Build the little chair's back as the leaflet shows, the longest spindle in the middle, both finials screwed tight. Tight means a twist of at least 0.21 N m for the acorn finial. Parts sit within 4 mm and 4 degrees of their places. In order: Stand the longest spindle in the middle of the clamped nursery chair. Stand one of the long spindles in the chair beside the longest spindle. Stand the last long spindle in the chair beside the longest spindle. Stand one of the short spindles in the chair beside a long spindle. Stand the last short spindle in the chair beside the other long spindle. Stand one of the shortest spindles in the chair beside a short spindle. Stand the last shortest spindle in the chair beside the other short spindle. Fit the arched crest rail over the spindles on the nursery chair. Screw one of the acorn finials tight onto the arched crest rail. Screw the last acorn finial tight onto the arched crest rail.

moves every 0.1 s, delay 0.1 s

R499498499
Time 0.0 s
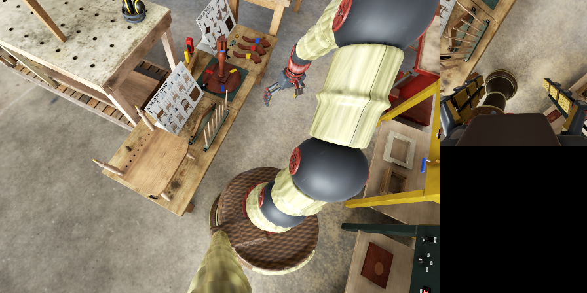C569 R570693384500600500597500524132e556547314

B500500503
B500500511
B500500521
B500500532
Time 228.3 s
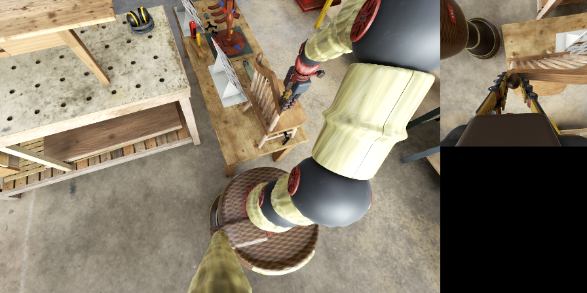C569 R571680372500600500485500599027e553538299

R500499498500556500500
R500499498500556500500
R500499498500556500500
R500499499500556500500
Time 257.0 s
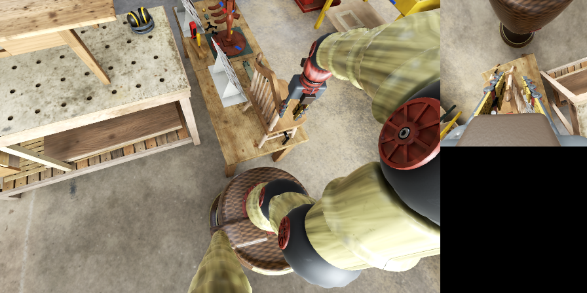C569 R564655344500600500400500500040e543528259

hold
hold
hold
hold
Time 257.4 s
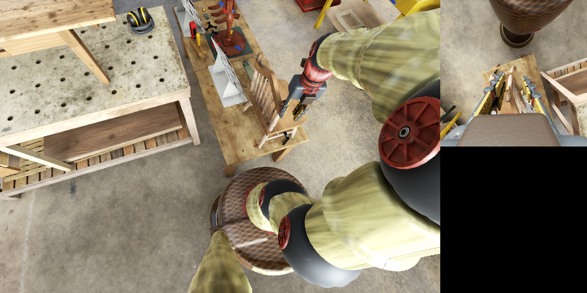C569 R564655343500600500400500500040e543528259

hold
R501499499
hold
hold
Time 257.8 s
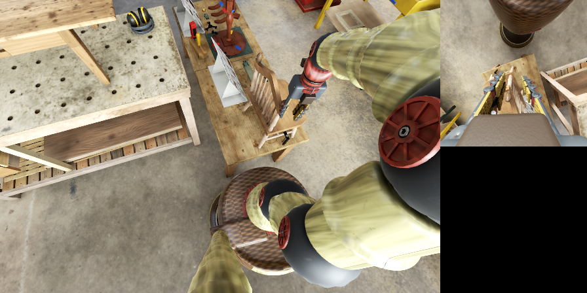C569 R564655343500600500400500500040e543528259

hold
hold
hold
hold
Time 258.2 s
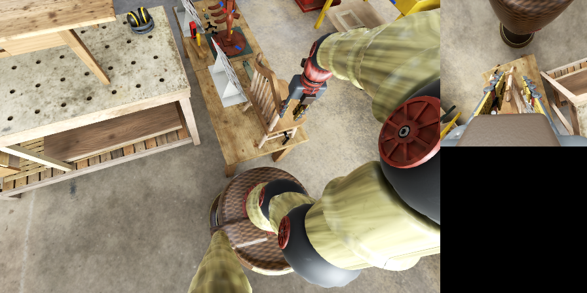C569 R564655343500600500400500500040e543528259

done
